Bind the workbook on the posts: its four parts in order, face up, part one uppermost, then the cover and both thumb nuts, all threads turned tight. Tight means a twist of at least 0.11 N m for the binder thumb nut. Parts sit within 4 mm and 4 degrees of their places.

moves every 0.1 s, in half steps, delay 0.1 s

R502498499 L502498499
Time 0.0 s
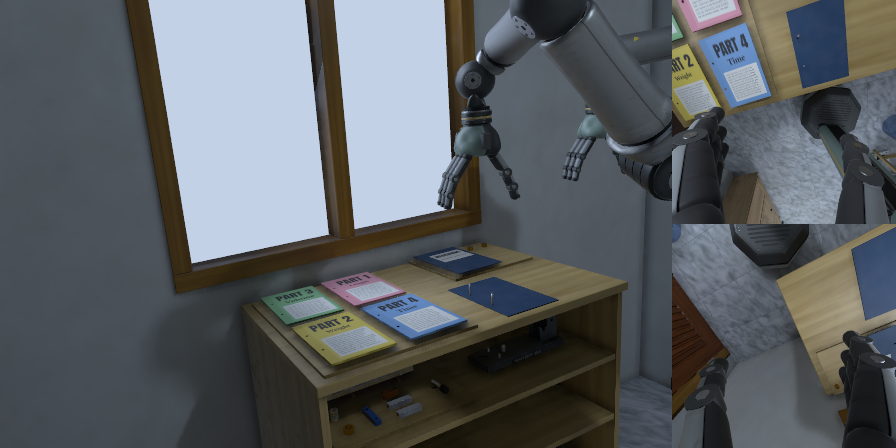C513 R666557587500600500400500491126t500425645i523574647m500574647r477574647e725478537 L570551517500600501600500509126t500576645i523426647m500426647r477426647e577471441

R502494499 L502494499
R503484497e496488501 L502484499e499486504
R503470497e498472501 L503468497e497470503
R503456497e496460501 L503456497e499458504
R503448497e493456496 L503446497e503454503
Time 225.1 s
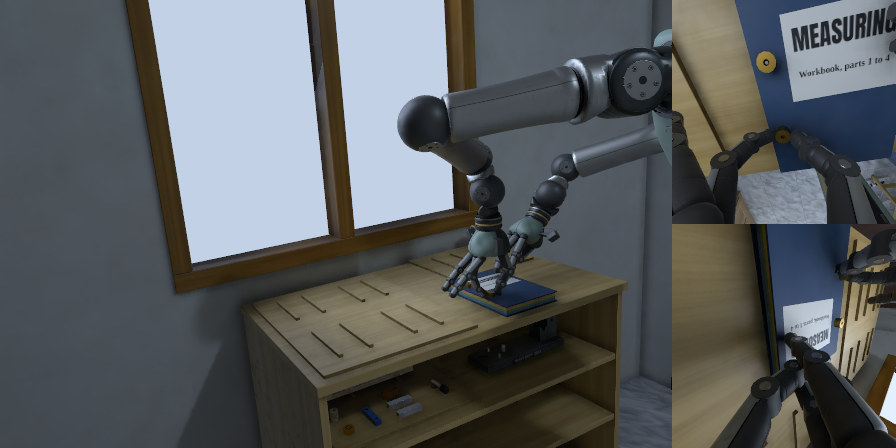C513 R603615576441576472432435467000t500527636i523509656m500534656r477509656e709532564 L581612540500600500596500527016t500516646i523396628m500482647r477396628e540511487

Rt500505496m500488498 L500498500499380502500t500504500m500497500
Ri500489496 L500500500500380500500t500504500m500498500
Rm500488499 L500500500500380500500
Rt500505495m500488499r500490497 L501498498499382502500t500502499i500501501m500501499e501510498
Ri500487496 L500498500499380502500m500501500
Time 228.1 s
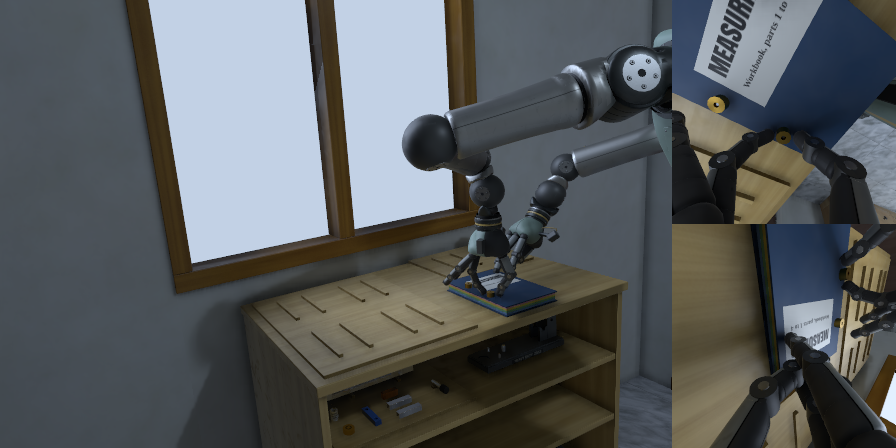C513 R603615576441576472432435467000t500526636i523510656m500534656r477510655e709532564 L581612540500600500577500436021t500520645i523397629m500481647r477397629e541519484

Rt500506496 Lt500494500m500511496
Rm500488498 Lm500511496
Lt500496500m500511496
Ri500490496m500488499 Lt500496500m500511496
Rt500505495 Lt500494499
Ri500489496 Lt500491498
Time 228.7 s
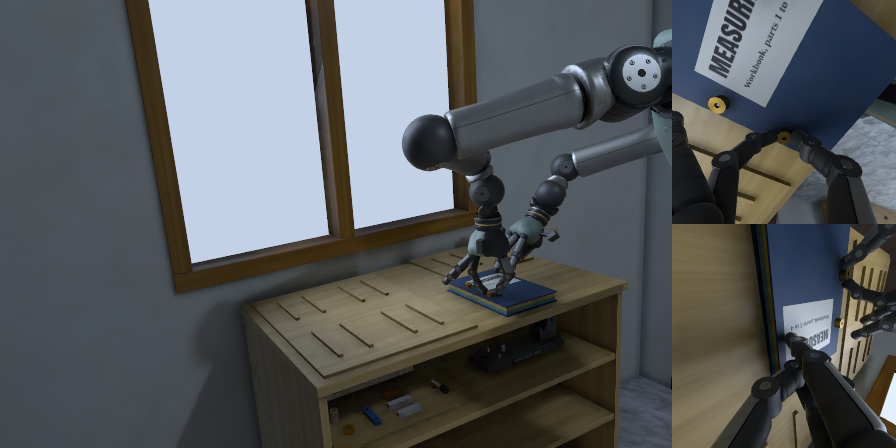C513 R603615576441576472432435467000t500527636i523509656m500534655r477509655e709532564 L581612541500600500577500436013t500517646i523396628m500486646r477396628e541519484

Ri500488496m500487500 Lt500490497
Lt500489496
Ri500487496 Lt500489495
hold
Rm500488499
Rr500490498
hold
L499498498500534500500e495470511
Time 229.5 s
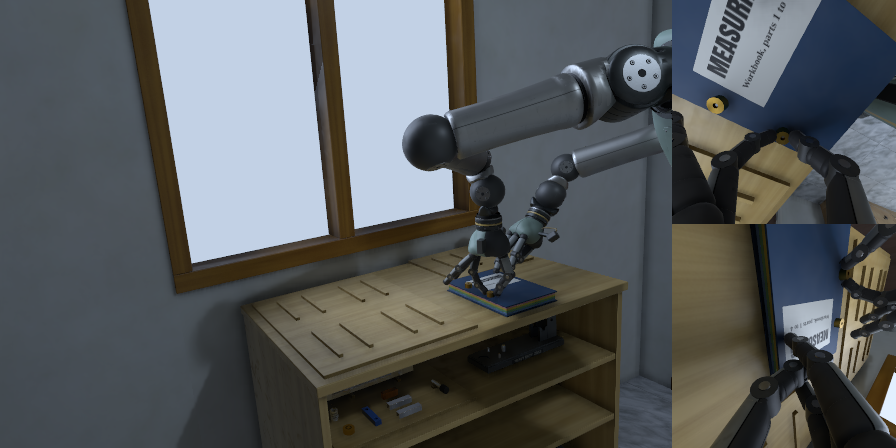C513 R603615576441576472432434467000t500526636i523509655m500534656r477509655e709532564 L581612540500600500577500436012t500514645i523396628m500484646r477396628e541519484

Rm500488499 L499498496500580500500e493452519
Rt500506496r500488496 L499498498502608501500
Ri500487497m500488498 L499498498502616501500
Ri500486497 L499498498500616500500
Ri500487497m500488499r500491497 L499498498500616500500
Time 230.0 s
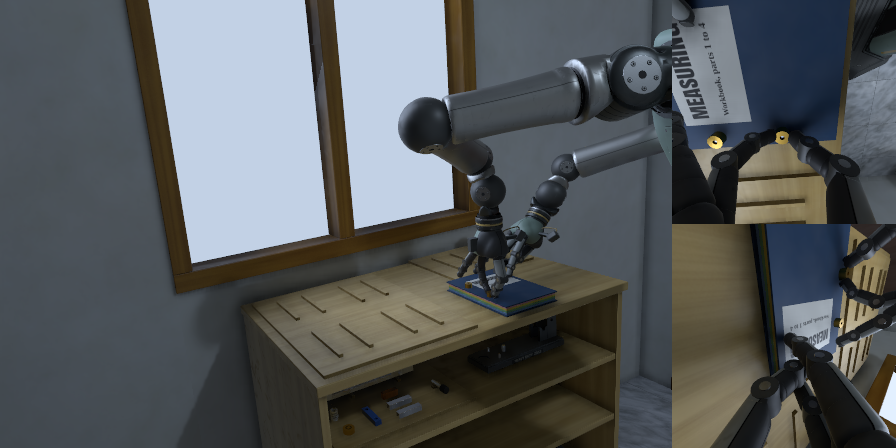C513 R603615576440575472432434467000t500527636i523509655m500534656r477508655e709532564 L581612540500600501517501401012t500514645i523396628m500484646r477396628e540512486

Rt500505495i500489497m500487499 L499500498500618500500
Rt500504495i500488496m500487500 L499498498500616500500
Rr500491497 L498498499500616500500
Ri500489497 L498498499500616500500
Rr500491498 L498498499500616500500
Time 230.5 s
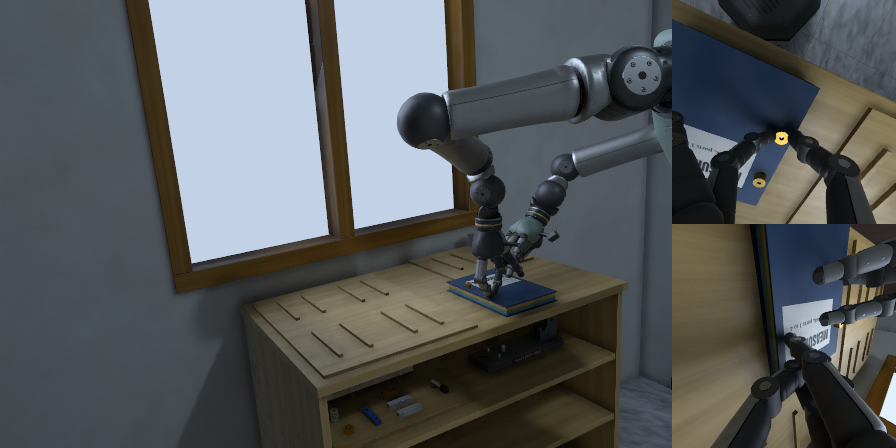C513 R603615576441576472432434467000t500526635i523509655m500534656r477509655e709532564 L580612540500600501415500448012t500513644i523396628m500484646r477396628e540509487

Rm500488499 L498498499500616500500
Ri500490497r500491498 L498498499500614500500
Ri500489497 L500498500500616500500
Rr500492498 L500498500500616500500
Ri500490497 L502498501498616499500
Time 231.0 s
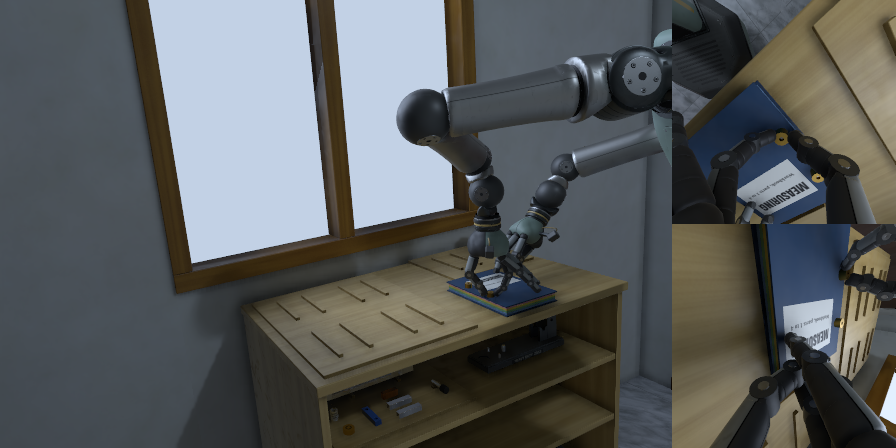C513 R603615576441576472432435467000t500526635i523510656m500534656r477509656e709532564 L580612540500600501409499541011t500513644i523396628m500484646r477396628e539508487

Rr500493498 L502498501498616499500
Rt500506496i500491497 L502500501501614498500
Ri500489497 L502500499501580498500
Rr500492497 L502498499500536500500
Rr500491497
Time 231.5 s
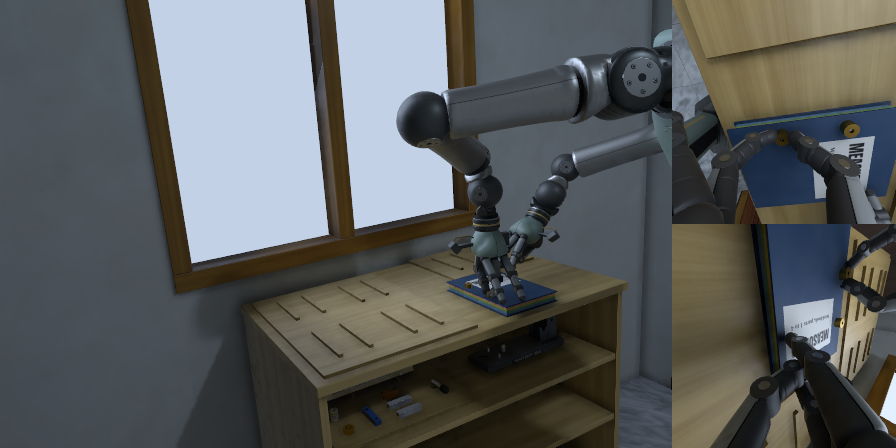C513 R603615576441576472432435467000t500526636i523510656m500534656r477510656e709532564 L580612541500600501483499599011t500513644i523396628m500484646r477396628e540509487

Rt500505495i500488496
Lt500501500m500510496
Rm500488500r500490497 L501498496500494500500m500505498
Rt500505495 L501498496500486500500t500499500m500499500
Ri500488496m500488499r500490497 L502498501500464500500t500499499
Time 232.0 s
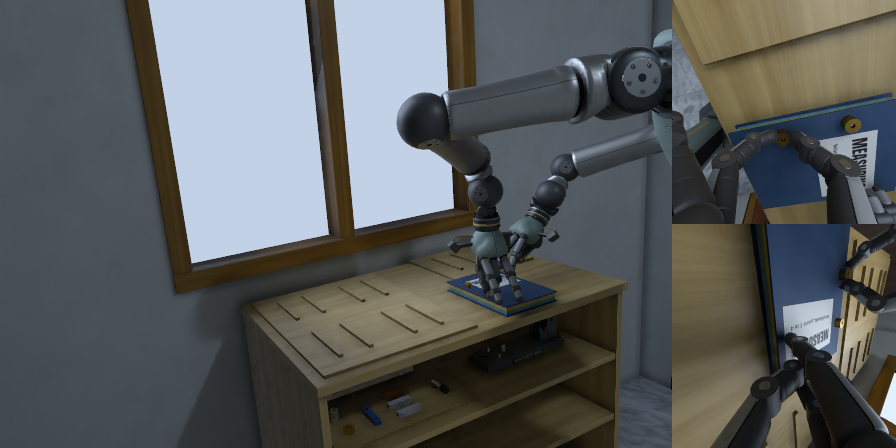C513 R603615576441576472432435467000t500526636i523510655m500534656r477510655e709532564 L580612540500600501485499599012t500516645i523396628m500485646r477396628e540509487

Ri500488496r500489497 L504500501500438500500m500498500
Ri500487496 L506500502500424500500t500500499m500498500
Ri500486496m500488499 L506498502500422500500t500501500m500498500
Rr500490497 L504498501500444500500t500503500m500497500
L502498499499476502500t500502500m500498500
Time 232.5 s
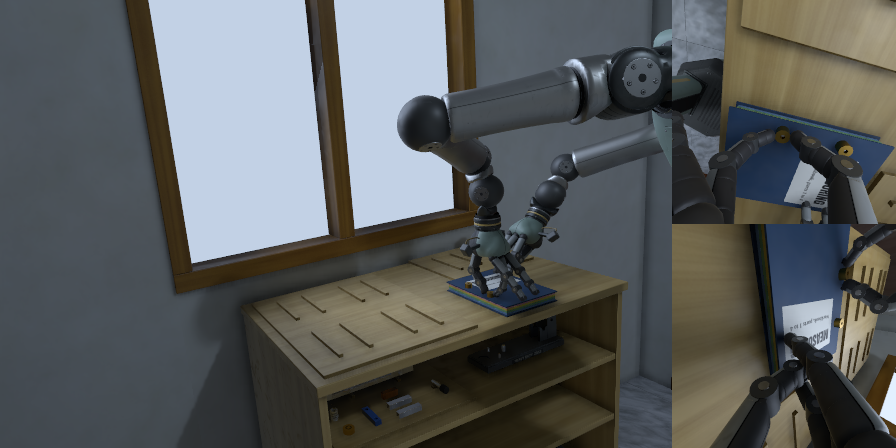C513 R603615576441576472432434467000t500526635i523509655m500534656r477509655e709532564 L580611541500600501436500577016t500516644i523396628m500482646r477396628e540511487

Ri500487497 Lt500503500m500499500
Rt500506496i500488497 Lt500503500i500501501m500501500r500501501
hold
Ri500489497r500490498 L500500500
L499502498
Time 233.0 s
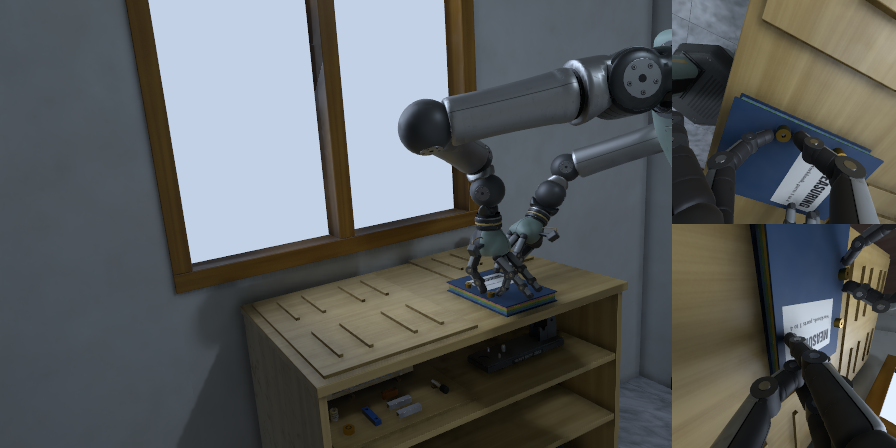C513 R603615576441576472432434467000t500526636i523509656m500534656r477509655e709532563 L581611541500600500428499570021t500520645i523397629m500481646r477397629e540513487

Rt500505495i500490497r500490498 L499504498
Rr500490497
Rr500488496
Rt500505495i500489496r500487496
Ri500489496r500491497
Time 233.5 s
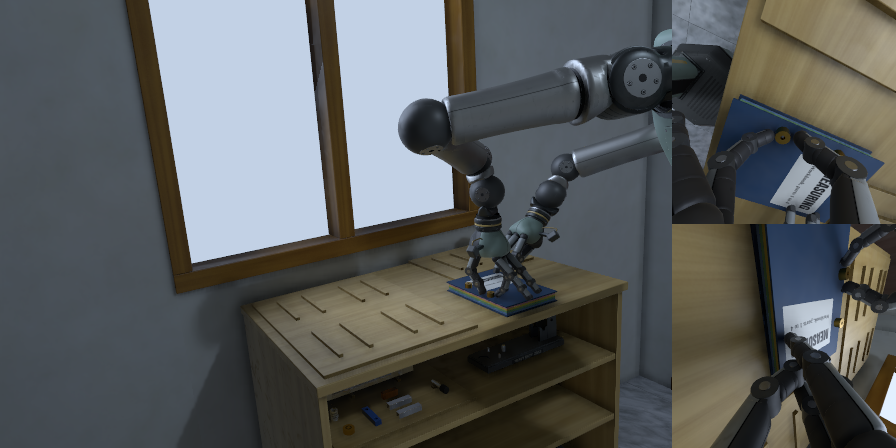C513 R603615576441576472432434467000t500526636i523509656m500534656r477509656e709532564 L580612540500600501428499570021t500520644i523397629m500481646r477397629e540512487

Lt500501501
Ri500488497
Ri500487496
Ri500487496
Ri500488497 Lt500497500m500502500
Lt500495500m500504500
L502502499
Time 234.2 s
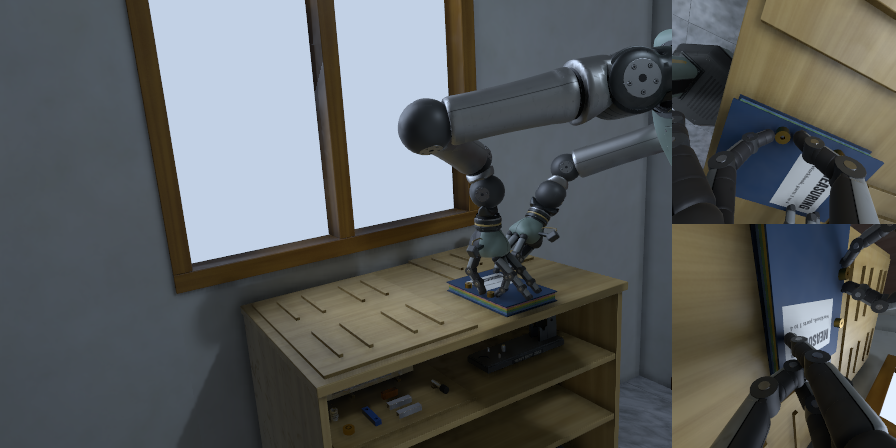C513 R603615576441576472432435467000t500526635i523509655m500534656r477509655e709532564 L580612541499600501428499570020t500520645i523397629m500482646r477397629e540512487

Lt500495500m500499500
Rt500506496i500489497 Lt500494500m500499500
Ri500490497m500488498r500491498 Lt500497499m500504499
L502502499499512498500t500489495i500504503m500518493r500504503
Rm500488499 L503502497499538498500t500480490i500506505m500532484r500506505
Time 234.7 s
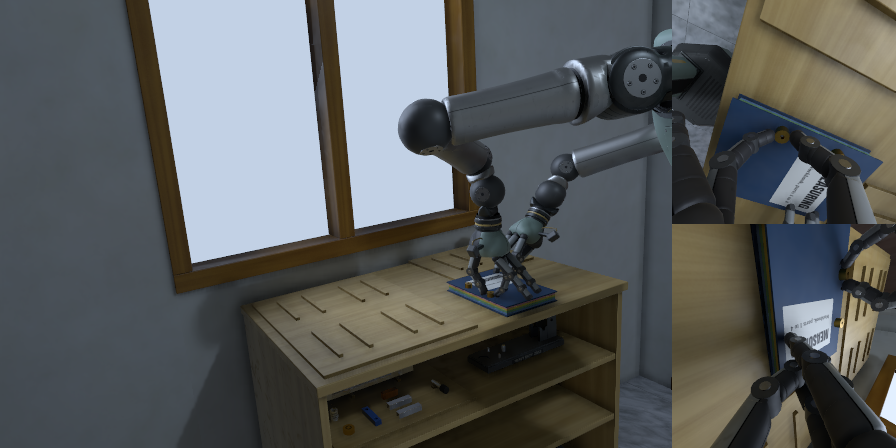C513 R603615576441576472432435467000t500527636i523510656m500534655r477509656e709532563 L580612541499600501429499570014t500515645i523397629m500483646r477397629e540512487

Rt500505496i500489496r500491497 L501502498500558500500t500473485i500506505m500540475r500506505
Rt500504495m500487500r500492498 L501500498500566500500i500506505r500506505
L501500498500568500500i500506505r500506505
Ri500488496m500487500r500491497 L501500498500566500500i500507505r500507505
Ri500487496r500492497 L501500498500566500500t500475486i500507504r500507504
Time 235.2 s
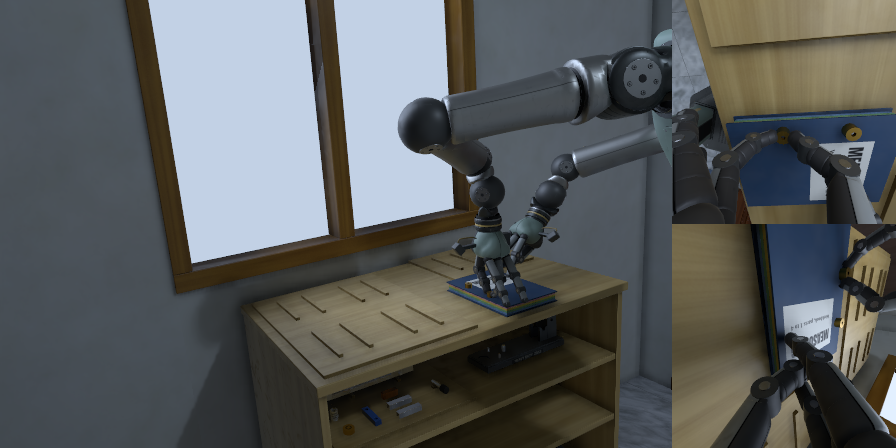C513 R603615576441576472432435467000t500526635i523510655m500534656r477510656e709532564 L580612540500600501476499597009t500513644i523406636m500486645r477406636e540512487

Ri500486496r500492497 L501500498500566500500i500507504r500506504
Rm500488499r500491497 L501500498500568500500i500507504r500507504
Rr500490497 L501500498500568500500i500507504r500507504
Rr500489497 L501500498500566500500i500507504r500505502
L501500498500566500500i500506503r500504502
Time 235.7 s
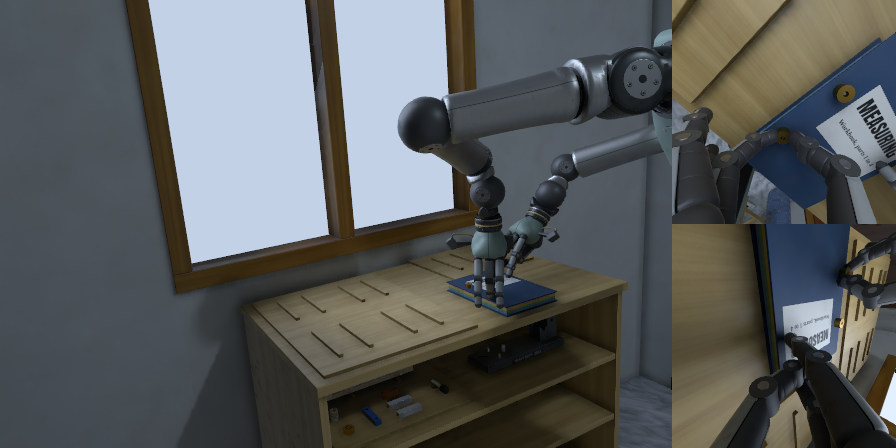C513 R603615576441576472432434467000t500526635i523509655m500534656r477509655e709532564 L581612540500600501537499593010t500513644i523417643m500486645r477417643e540511487

Rt500506496 L500500500500558500500r500503501
L500500500500540500500i500503501r500504502
L501500498500528500500
Rt500505496m500488498 L500500500500496500500
Rt500506495m500488499
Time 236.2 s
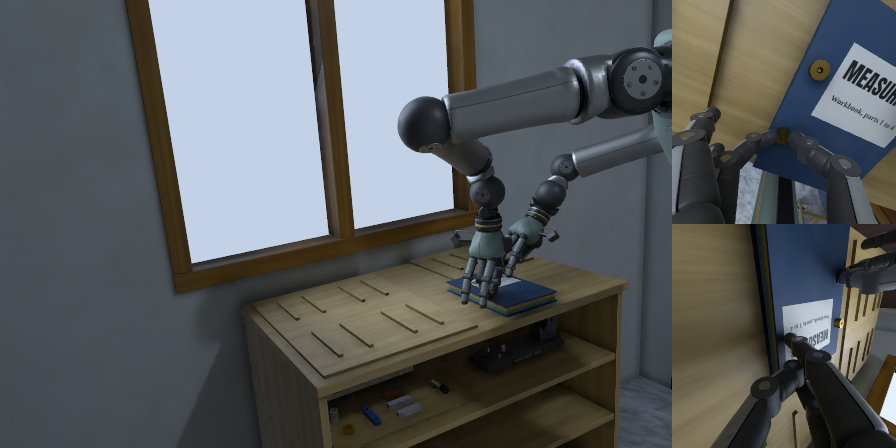C513 R603615576441576472432434467000t500526636i523509655m500534656r477509655e709532563 L581612540500600501570499572010t500514644i523423645m500486645r477422645e540511487

hold
Rt500505495i500487497
hold
Rt500505495m500488500 L500498500500502500500
Ri500489497 L500498500500514500500
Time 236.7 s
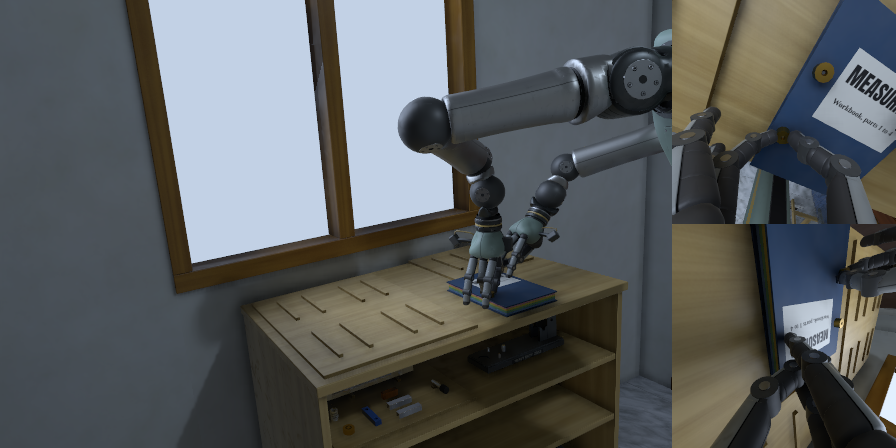C513 R603615576441576472432434467000t500526635i523509656m500534656r477509655e709532563 L581612540500600501566499575009t500513644i523423645m500486645r477422645e540511487

Rr500489498 L500498500500524500500
L500498500500518500500
Rm500488499 L500498500500508500500
R505518497r500490497
hold
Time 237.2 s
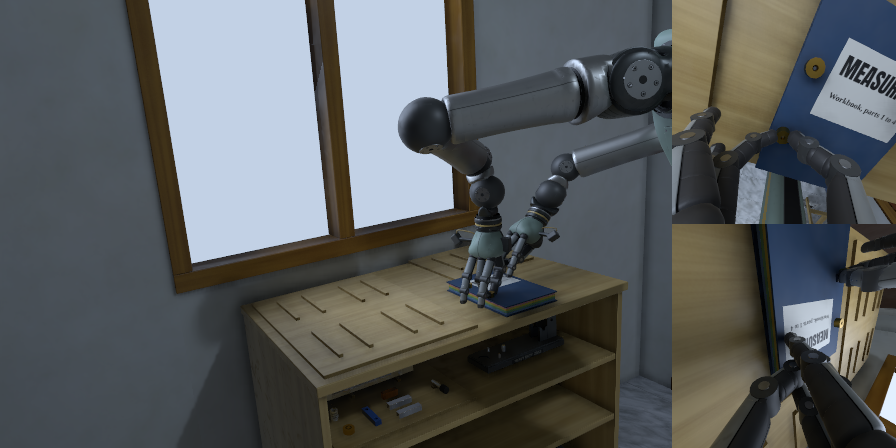C513 R603615576441576472432434467000t500526636i523509656m500534656r477508656e709532564 L581612540500600500574500567010t500513644i523423645m500486646r477422645e540512487

Lt500479489m500532482
Rm500488499 Lt500492497m500513495
Rt500506496i500489496r500493498 L500496500t500501500m500500501
Lm500499500
Rr500494498
Rr500495498 L502496499t500500499m500500499
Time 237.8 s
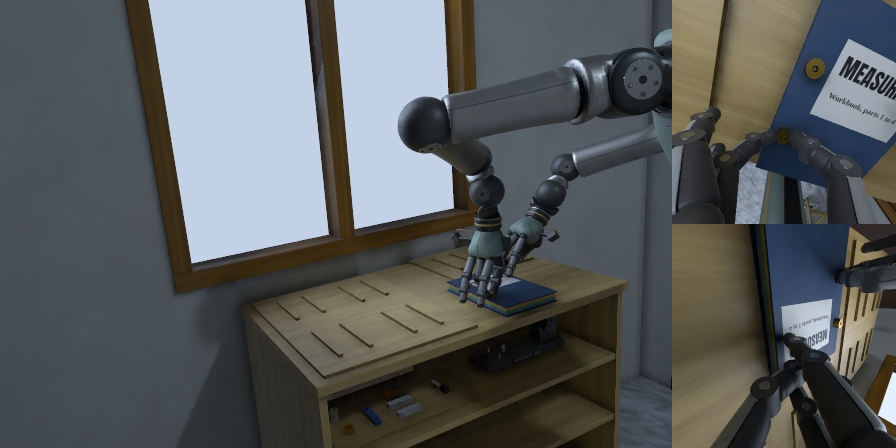C513 R603614576440575472432434467000t500526636i523508655m500534656r477506655e709532564 L580612541500600500574500567014t500516644i523423645m500484647r477422645e540511487

Rt500505495r500495498 L502494499t500502499m500498499
Ri500490497r500496497 L502494499t500507500i500493497m500494500r500493496
R509516498 L502490499t500512500i500484491m500490500r500486492
R509502498i500490497r500497497 L500482500t500514501i500483491m500488501r500486492
R509480498r500496497 L500470500t500514501i500485490m500487501r500487491
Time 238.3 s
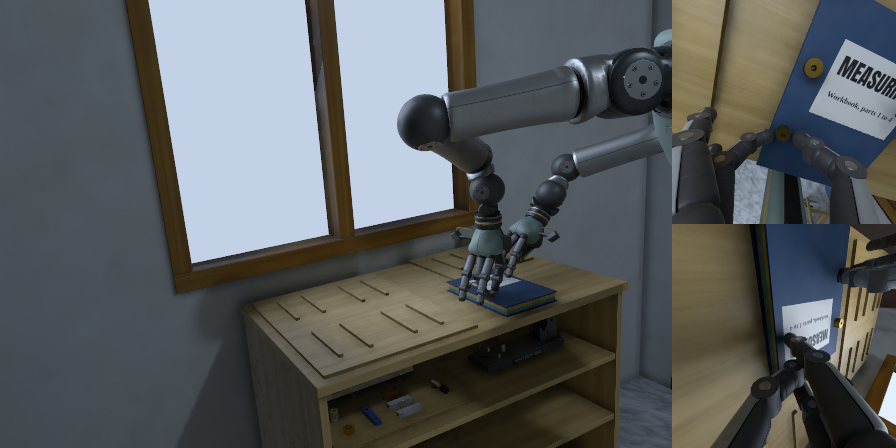C513 R603615576441576472432435467000t500526636i523509655m500534656r477509655e709532564 L581610540500600501574500567028t500523644i523413640m500477646r477414641e540509488

R521450500i500490497r500499498 L499452498t500513500i500489492m500488500r500489492
R536426498i500497499r500502501 L497436497t500511500i500493494m500491500r500491493
R554426499i500507502r500504503 L484430498t500507500i500495496
R565436500i500509503 L468434497r500496497
R554454501 L457444496i500497497r500497498
